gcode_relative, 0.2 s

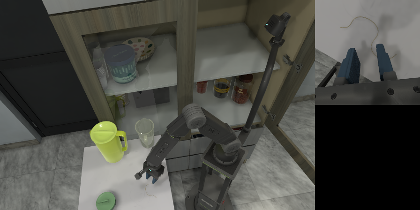R 252 304 211, 0 31 -95, 100 -1 0, 31. Camera -121 599 1315, 45 -49 -75, -80 -60 -8

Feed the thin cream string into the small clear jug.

G91 G1 X0.3 Y0.6 Z-4.1 A-1.1 B0.0 C0.0 S30.7
